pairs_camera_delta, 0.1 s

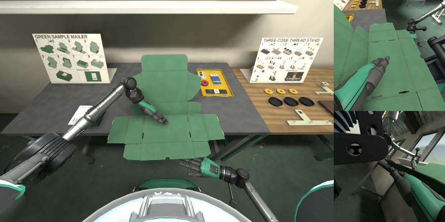R 122 298 576, -65 27 71, -69 -59 -41, 28, tips 56 104 75, 26 141 101, 5 153 102, -17 142 101, -39 121 88. L -101 74 563, -19 92 34, -91 -5 -40, 31, tips 55 -103 75, 27 -143 97, 9 -155 100, -9 -148 93, -39 -121 88. Base. Head 0 47. Camera 1306, 0 -60 -80

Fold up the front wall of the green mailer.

R: position x=-32 y=-8 z=+2 rotation rx=+0.0 ry=-0.7 rz=-0.9 grip=+1 thumb thumb_x=+0 thumb_y=+0 thumb_z=+0 index index_x=+1 index_y=+2 index_z=-3 middle middle_x=+0 middle_y=+0 middle_z=+0 ring ring_x=-1 ring_y=+3 ring_z=-4 little little_x=-1 little_y=+2 little_z=-3 | L: position x=+0 y=+9 z=+6 rotation rx=-2.6 ry=-2.9 rz=+2.6 grip=-1 thumb thumb_x=+0 thumb_y=+0 thumb_z=+0 index index_x=+0 index_y=+0 index_z=+0 middle middle_x=-5 middle_y=+3 middle_z=+3 ring ring_x=-14 ring_y=+5 ring_z=+6 little little_x=-1 little_y=-2 little_z=-3 | base forward=+0 left=+0 turn_left=+0.0 | head pan=+0.0 tilt=-0.1
